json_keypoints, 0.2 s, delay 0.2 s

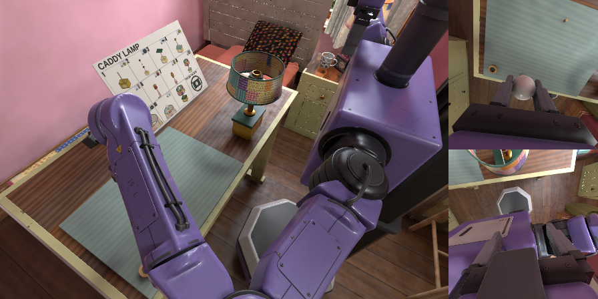R 147 -144 1166, 0 0 -100, 0 -100 0, 94. L 436 371 959, 0 0 -100, 0 -100 0, 43. Base. Camera 175 546 1436, 26 -58 -77, -89 -46 5
{"right": {"points": [147.2, -144.1, 1286.1, 147.1, -87.1, 1166.1, 147.1, -201.1, 1166.2]}, "left": {"points": [435.9, 371.1, 1079.3, 436.5, 340.0, 959.3, 436.2, 402.6, 959.4]}, "base": [0.0, 0.0, 0.000]}

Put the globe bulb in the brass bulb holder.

{"right": {"points": [147.5, -144.6, 1286.3, 147.3, -87.5, 1166.4, 147.3, -201.5, 1166.3]}, "left": {"points": [458.7, 252.2, 1139.9, 462.4, 227.0, 1019.9, 455.3, 277.3, 1019.9]}, "base": [0.0, -0.1, 0.000]}
